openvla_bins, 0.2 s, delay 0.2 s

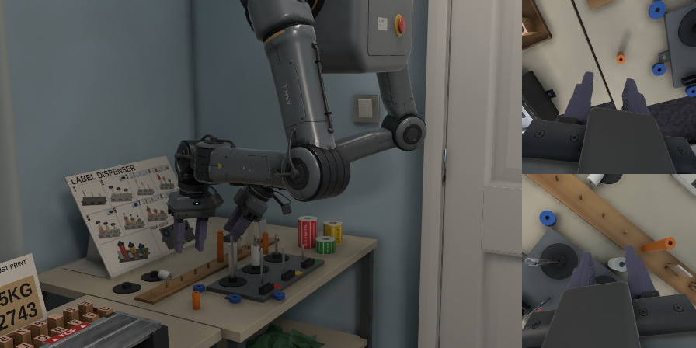R -77 153 1647, -56 80 22, -24 -40 88, 41. L -163 161 1405, -10 96 25, 88 -3 48, 40. Base. Camera 1347, -2 -98 -18

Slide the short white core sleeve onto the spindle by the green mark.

110 132 125 169 83 122 111 128 128 128 128 128 128 110 128 128 128
